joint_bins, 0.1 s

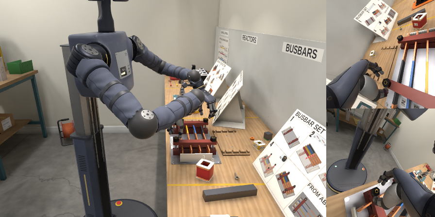R joints 57 25 -76 98 96 -84 -78, 364 -17 965, 1 0 -100, -83 56 -1, 41, tips 15 19 125, 23 75 125, 6 75 125, -10 40 66, -22 39 60. L joints 23 60 -40 116 50 -55 16, 479 244 966, 0 -1 -100, -88 48 0, 41, tips 15 -19 124, 24 -75 125, 6 -75 125, -10 -40 67, -22 -39 60. Torso joints 821. Base. Camera 568 -981 1464, -25 90 -36, 97 26 -1

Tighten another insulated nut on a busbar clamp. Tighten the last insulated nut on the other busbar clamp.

128 129 128 128 128 128 128 110 128 128 128 128 128 128 128 128 128 128 128 128 128 128 128 128 128 128 128 128 128 128 109 128 128 128 128 128 128 128 128 128 128 128 128 128 128 128 128 128 128 128
